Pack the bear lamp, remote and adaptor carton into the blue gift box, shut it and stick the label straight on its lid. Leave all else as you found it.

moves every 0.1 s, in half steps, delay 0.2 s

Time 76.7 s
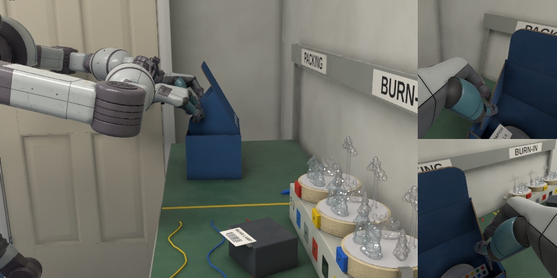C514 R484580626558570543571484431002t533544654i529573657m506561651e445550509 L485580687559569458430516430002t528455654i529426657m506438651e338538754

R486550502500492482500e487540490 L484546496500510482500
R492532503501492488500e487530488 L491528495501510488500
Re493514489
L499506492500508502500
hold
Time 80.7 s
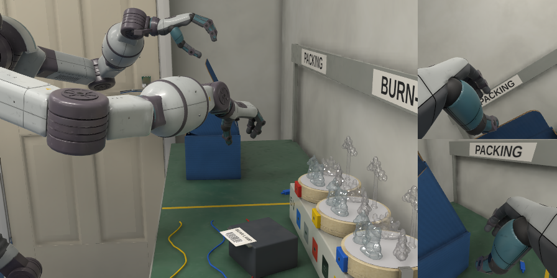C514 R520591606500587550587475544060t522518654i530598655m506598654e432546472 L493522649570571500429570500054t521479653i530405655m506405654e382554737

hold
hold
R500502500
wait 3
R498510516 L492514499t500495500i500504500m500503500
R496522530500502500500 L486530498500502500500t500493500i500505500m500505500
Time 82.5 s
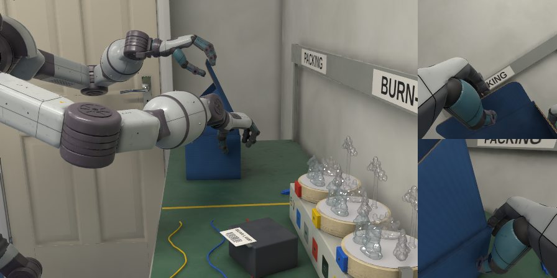C514 R516602621501587550588476541060t522518654i530598655m506598654e435557483 L494540648572569499431572501026t522466653i529420655m506419654e373562739

L498504500499500488500t499495500i500506500m500505500
L500504500499500488500t500495500i500506500m500505500
L498502500500500486500t500495500i500506500m500505500
L498504500500500486500t500495500i500502500m500505500
L498504500500500486500t500495500m500505500
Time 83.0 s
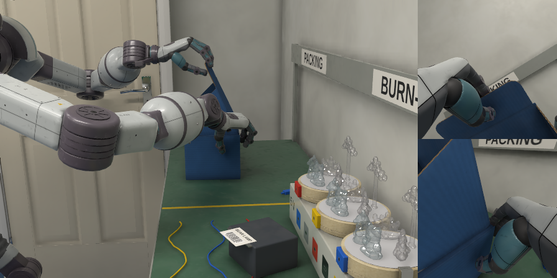C514 R515602621501587550588475541060t522518654i530599655m506598654e434557483 L494540648581559498441581501009t521458653i529430655m506428654e369566738

Ri500498499 L498504500500500486500t500495500m500505500
L500504500500500486500t500495498i500506498m500501499e488516497
L500504500500500486500t501485494i500513495m500504497
R500500500 L498506502500500480500t503475490i500519493m500507496
L496510502501500474500t503472489i499519493m500508496
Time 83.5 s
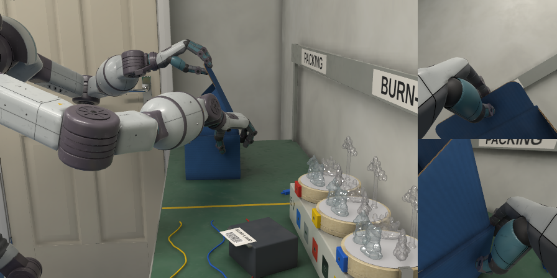C514 R515602621501587550588476541060t522518654i530598654m506598654e435557483 L494540648587549498451587501003t521455653i530431655m506432655e366571737

L494512501500500468500
Ri500499501 L494514499498498464500e468580464
L494518499501498462500
L494520501501500462500
L494522501501500462500
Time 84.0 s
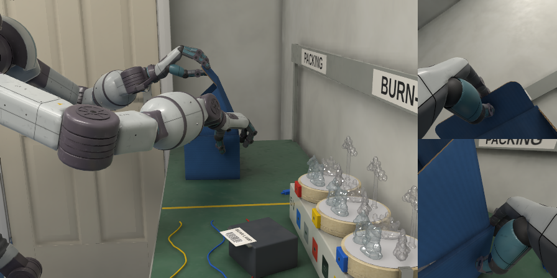C514 R515602621501587550588475541060t522518654i530598655m506598654e435557483 L492542648596526498474597500000t521454653i528433654m506433654e358587731

L492526501500498464500e469582440
L490532501500498470500e474560452
L490536501499500476500
L490538499500500484500
L492542499499500490500
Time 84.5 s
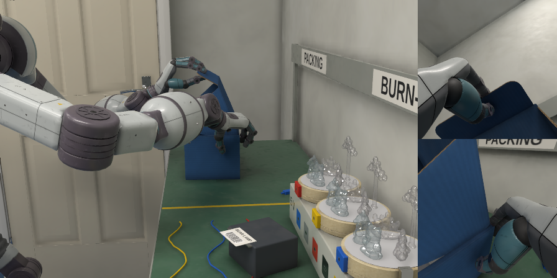C514 R515602621501587550588475541060t522518654i530598655m506598654e435557483 L489547648600496498504600500000t521452653i528434654m506433654e349604720

Ri500499499 L496542500500500496500
L498544500500500502500
L500542500499500508500
L502538500499500510500
L502526498501500508500
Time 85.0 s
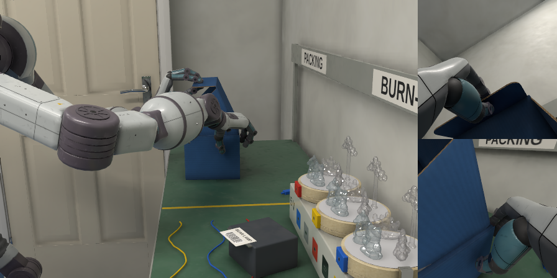C514 R515602621501587550588476541060t522518654i530599654m506598654e435557483 L487556648600493498507600500000t521451652i528434655m506433653e345606719

hold
Ri501497500
hold
L508510499t502481493i501513495m501505498
Ri500496501 L508516499499500512500t501493498i500505498m500502499
L506522499500500518500t499500500i499500500m500499500
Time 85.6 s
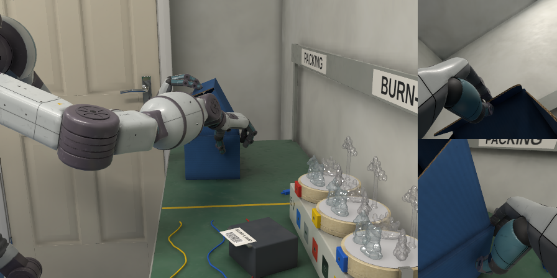C514 R515602621501587550588476541061t522518654i530600654m506598654e435557483 L486559648600495498505600500000t521452653i529433655m506433653e344606719

L504528498500500520500t500500499i499500500
R500502502500500500500i501495500 L504532498500500520500t500500499i500501499m500501499
Ri501495499 L502532498500500520500i500502499
Ri501495499 L500532498499500522500t500498499i500502498m500503498e494484517
Ri500495499 L500532500499502524500t500500499i500497499m501501498e495478522
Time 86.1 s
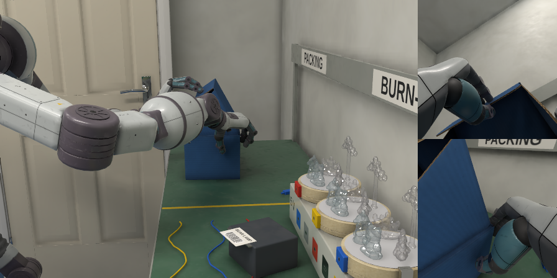C514 R515602621501587550588475541061t522518654i530599655m506598654e435557483 L486564648600507498493600500013t521459654i528427656m505425655e341606719

L502530500499502524500t501502499i501494498m501498498
Ri500494499 L502526500499500524500t501505498i502491498m501495498
L500518500501500522500t501509498i503488497m501491498
Ri501495500 L498508500502500520500t500511500i502486498m501487499
L496502500500500518500t500511501i502485499m501486500
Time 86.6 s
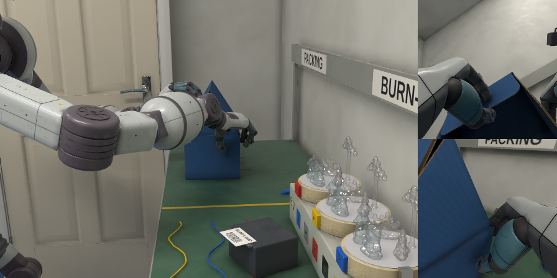C514 R515602621501587550588476541060t522518654i530598654m506598654e435557483 L485571648597525499475597500029t522466653i529416654m506417654e340601725

L490482501499500522500t500508501i500492502m500487500
L484464500501502528500t500505500i499499502
R498500500i500497500 L478450499500502532500
L478448501500500534500i499504501m500504501
L486442502502500536500m500507501
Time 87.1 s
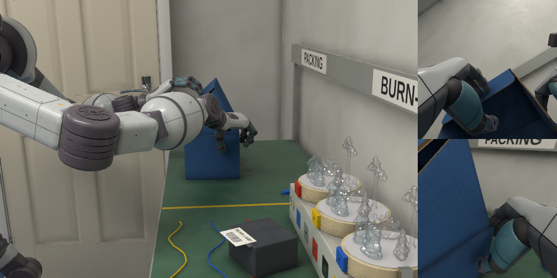C514 R515602621501587550588475541059t522518654i530597655m506598654e435557483 L481567648588547498453588501059t521479653i530402654m506397653e345586735

L498440504501500538500i500503500
Ri499499500 L509436505499500538500i500502500e567444510
L518434504500500536500i500501500e576478487
L520434502500500536500i500499500e586490474
Ri500500499 L522434503500500536500e594474473
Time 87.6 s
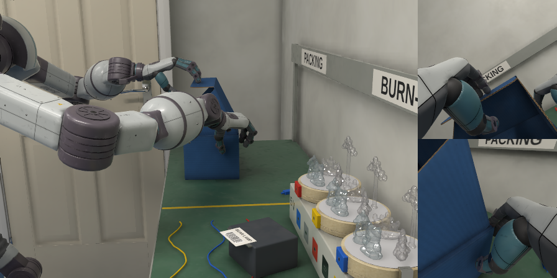C514 R515602621501587550588476541059t522518654i530596655m506598654e435558483 L480554649571571499429571501055t521480653i530406655m506404654e361570740

L526438503500500536500
Ri500501500 L536446502502500536500
L556462501500500534500
L573476499500500532500
Ri500501500 L571492497501500526500
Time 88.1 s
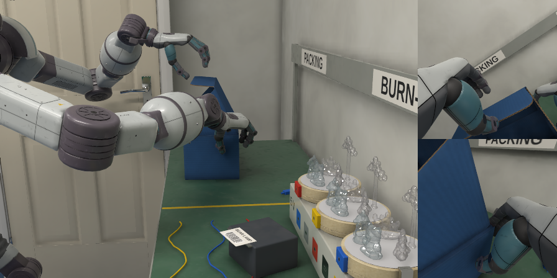C514 R515602621501587550588476541060t522518654i529597654m506598654e435557483 L487539650544590499410544502055t521480653i530405655m506404654e386561731

L559496499500500518500
L532500500501500508500
L510498501500500502500
hold
hold
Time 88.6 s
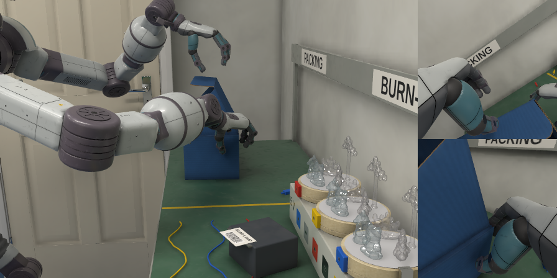C514 R515602621501587550588476541060t522518654i529598654m506598654e435557483 L500537650527596500404527502055t521480653i530404655m506404654e400558723

hold
hold
L502502500
hold
hold
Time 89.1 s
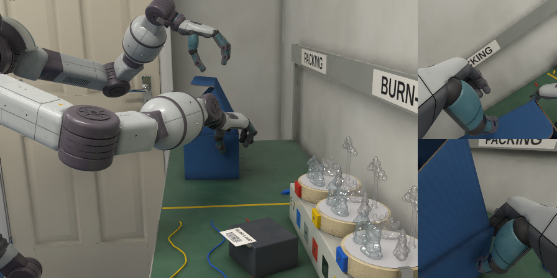C514 R515602621501587550588476541060t522518654i529598654m506598654e435557483 L500537650527596499404527502055t521480653i530404655m506404654e399558723

hold
L492516501500502502500
L482532502502504504500
L475542505502504504500
L475540505500502504500
L475542503e468510518
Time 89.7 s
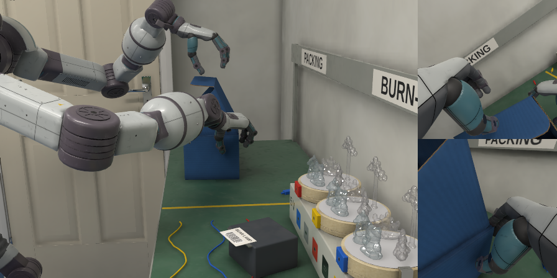C514 R515602621501587550588476541060t522518654i529598654m506598654e435557483 L497543650525597499403525504055t521480653i530404655m506404654e396560725

L476542499500502502500
L476544499
L478546499500500500500
L482546502500500498500
L486546502500500496500t500501501
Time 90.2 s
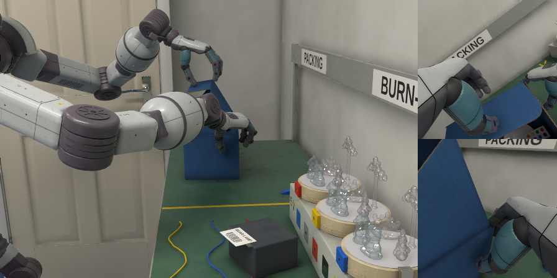C514 R515602621501587550588475541060t522518654i529598654m506598654e434557483 L491553650524597499403524505055t521479653i530404655m506404654e387564730

L490548501498500496500
L492550501499500494500
L496552502
L498552502500500496500
L504552500
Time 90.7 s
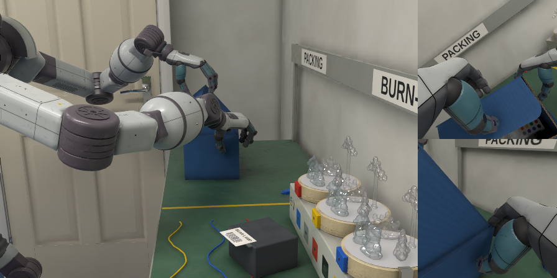C514 R515602621501587550588475541060t522518654i529598654m506598654e434557483 L487566651528596499404528505056t522480654i530404655m506404654e378569732

L508552499
L506552501500500496500e479514504
L502552500499500492500t500498500
L494552501498500484500t500497499
L490546503499500478500t500497499i500501500
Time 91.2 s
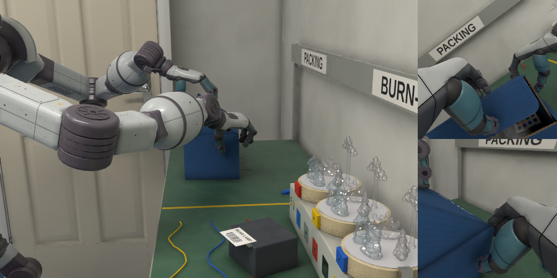C514 R515602621501587550588476541060t522518654i529599654m506598654e435558483 L488579651531595499405531505059t521483654i530404655m506404654e372574733

L492530501500500484500t500492499i500503499
Ri501499500 Lt500490499i500504499m500502500
L504506500
Li500504500m500503500
Lt501493500
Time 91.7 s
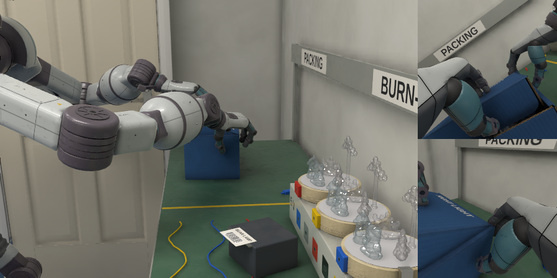C514 R515602621501587550588475541060t522518654i530599654m506598654e435557483 L487584651542591498409542504059t521483653i530404654m506403654e364578735

Lt501495500i500503500m500502500
Ri500499501 L494508501501500512500t500498500i500501500m500501500
L486510500502500520500t500501500i500499500m500499500
Ri500499500 L480514502501500526500
L478518501501500526500t500499500
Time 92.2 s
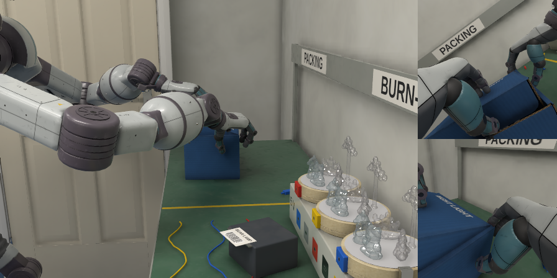C514 R515602621501587550588475541060t522518654i530598655m506598654e435557483 L485585651536593498407536505063t521485653i530402655m506400654e365576735

Ri500500499 L482524502500500520500t500499500i500501500
L490526501501500512500
L496528502501500512500
L502522500501500512500
L502514500501500510500
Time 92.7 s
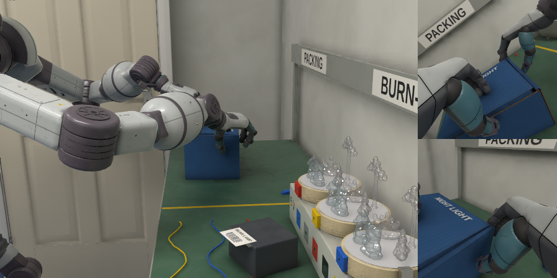C514 R515602621501587550588475541060t522518654i530598654m506598654e435557483 L480591651521598499402521505063t521484653i530403655m506400654e367575735

R502500498 L500504500
R514492488e503484494 L494488499500500498500
R525480477e503472488 L488468501499500492500i500501499m500502499
R521458474e504464484 L482456502498500480500t500499500i500499500m500501500
R507442477e500464480 L475462503500500470500m500499500e450484528
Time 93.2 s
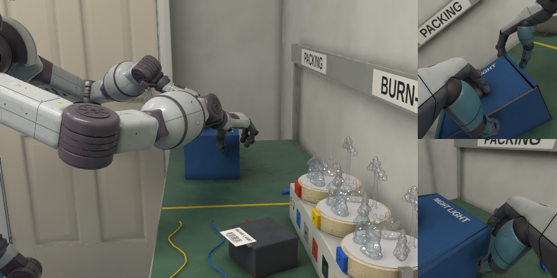C514 R519599618501587550588476541060t522518654i530598654m506598654e435555482 L479588651522598499402522505061t521484653i530403654m506402653e368574735

R496426479e499460478 L473470503498500466500m500499501e440486527
R492422481e499458476 L477474503498500469500i500499500
R490430485e498462480 L488486501498500482500
R494446487e498470484
R499468492
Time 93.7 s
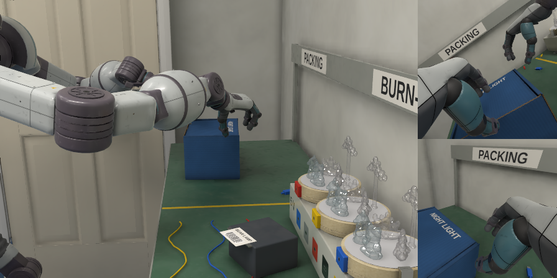C514 R517583613501587550588475541060t522518654i530598654m506598654e435545476 L475581652543590498410543504062t521484653i530401654m506401654e356572741

R500490498
hold
hold
hold
hold
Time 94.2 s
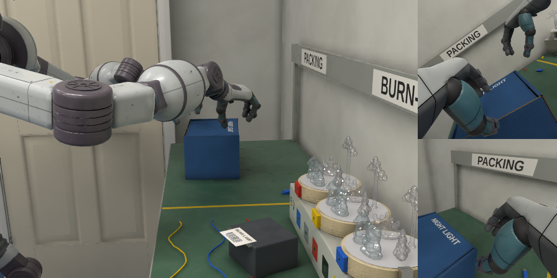C514 R517578613501587550588475541060t522518654i530598654m506598654e435542475 L475582652543590498410543504062t521484653i530401654m506401654e355572741

L498500500
L498498500
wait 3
Rt500499500i500502501m500499500
Rt500493501i498510502m500489496
Rt500482501i495516502m501468476
Rt500478500i493524499m502461454
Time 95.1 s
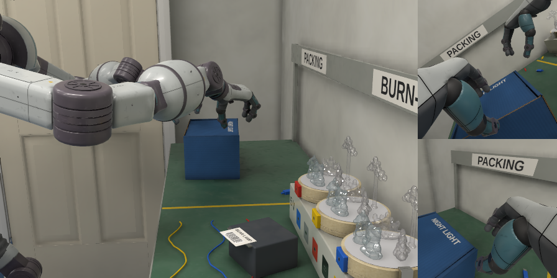C514 R517578612501587550588476541062t521515654i530602656m506594653e435542475 L475581652543590498410543504062t521484653i530401654m506401654e355572741

Rt500478497i494521496m502474449
Rt500486497m501490467
Rm501498488
Rm500499496
hold
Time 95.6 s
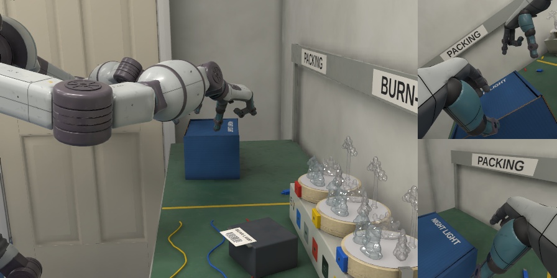C514 R517578612501587550588476541084t521488652i522629653m508555596e435542475 L475581652543590498410543504062t521484653i530401654m506401654e355572741

Rm500500498
Lt504498500i500497500m500499500
Lt534481499i501485500m499488502
Lt561453485i504452488m499460501
Lt560429464i506439476m500434489
Lt526419447i505450473m501436477
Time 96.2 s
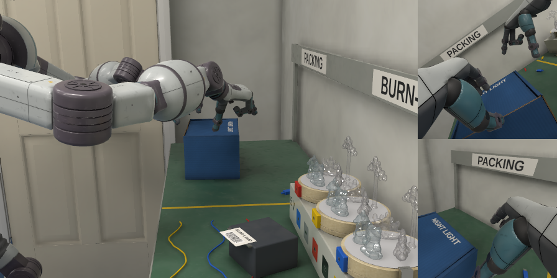C514 R517578612501587550588476541086t521486652i522630653m509554593e435542475 L475581652543590498410543504064t573452647i533365649m505371657e355572741

Lt487432451m501461478
Lt482463472i502489490
Lt491488491i502494493m500491492
Lt496502505i502504504m500517512
Lt492512516i503515513m500588520
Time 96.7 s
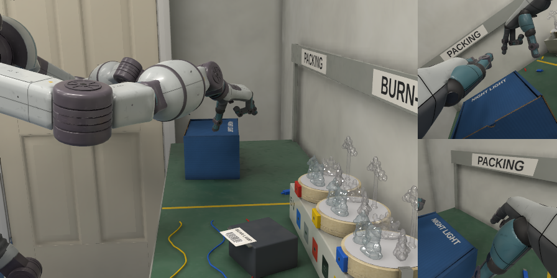C514 R517578612501587550588476541086t521486652i522630653m509554593e435542475 L475581652543590498410543504033t578375592i537326623m506317632e355572741

Lt482521521i502531523m501628478
Lt472523517i502525517m501598432
Lm501540437
Lt487508503i500510505
Lt495504501m500500492
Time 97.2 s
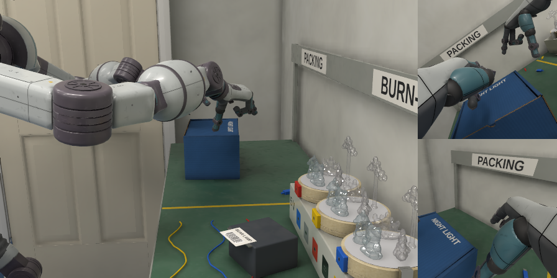C514 R517578612501587550588476541086t521486652i522630653m509554593e435542475 L475581652543590498410543504000t548399616i541357646m507451591e355572741

Lt499503502m500499494
Lt500502500
hold
hold
hold
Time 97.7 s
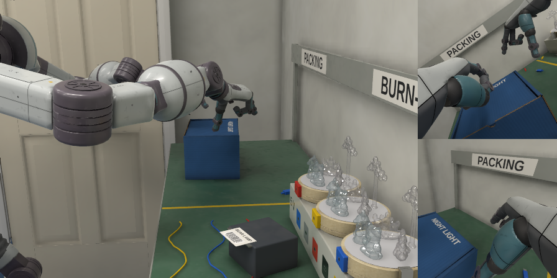C514 R517578612501587550588476541086t521486652i522630653m509554593e435542475 L475581652543590498410543504000t544404617i540363649m507450581e355572741

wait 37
R497500473508500501500t500507501i499490502 L505498509502508500500
R492498447516502502500t500511501i499487502 L510496517502514500500
R490498416524502501500t500512501i500486501 L515492524502520502500
R486498400530502502500t500511500i500489500e434516409 L517492526502524502500
R485502387530502502500t500510500i500490500 L519492528502526502500
R483502387530504502500t500510500i500490500 L518494530500524502500
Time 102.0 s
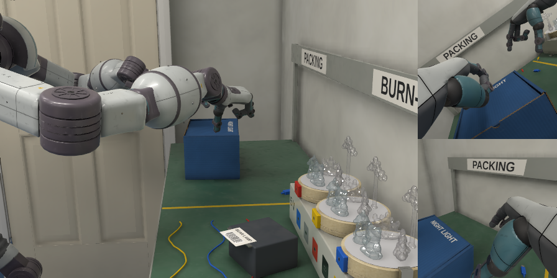C514 R516578601501580560588471537065t522499653i521614654m509554593e425546460 L477580655542591494411542515000t544404617i540363649m507450581e352563745

R483506389526506499500t500510500i500490500 L518494530500524502500
R483510389521506494500t500511500i500490500 L518496530502524502500
R481512389517508492500t500511500i501489500e418512432 L518496530502524502500
R479516391513510490500t500510500i501489500e417518440 L520498533502524502500
R477520392506512487500t500510500i501489500e414524445 L520500531502524502500
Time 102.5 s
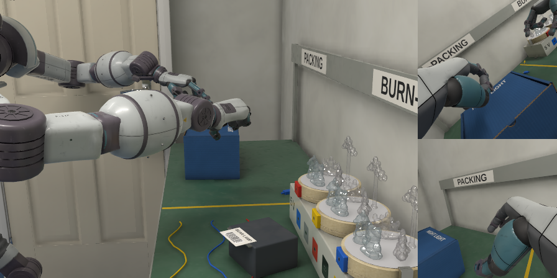C514 R511578572506564576589462525041t522515653i521598654m509554593e404550440 L482579663538592487416540535000t544404617i540363649m507450581e349551750

R476522396502512484500t500509500i501490500e411528451 L520500531502524502500
R478524397496514479500t500509500i500496500e413520455 L520502531502524504500
R478528399493518477500t500510500i500496500e416514460 L520502531502524504500
R478532401489520476500t500500499i500498500e424498463 L521504529502524502500
R478530403487518478500t501508498i502488498m500500498e434480466 L520506531502524502500
